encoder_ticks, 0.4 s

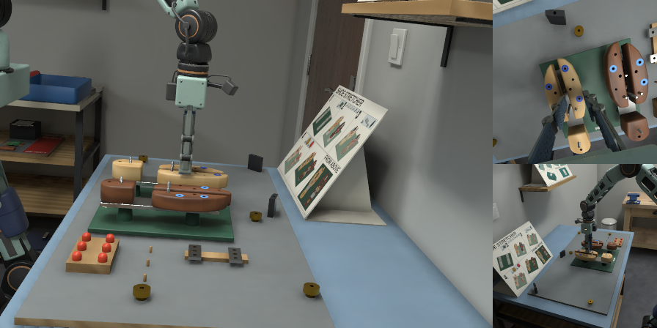R joints 21 45 -5 90 5 45 -28, 533 -226 917, 0 0 -100, 0 -100 0, 40. Torso joints 413. Base. Camera 541 -1417 1229, 10 96 -25, 99 -7 10
2284,2561,1991,3069,2106,2564,1732,40,413,0,0,2048

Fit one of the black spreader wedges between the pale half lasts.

2149,2568,1949,3021,2143,2608,1906,36,413,0,0,2048
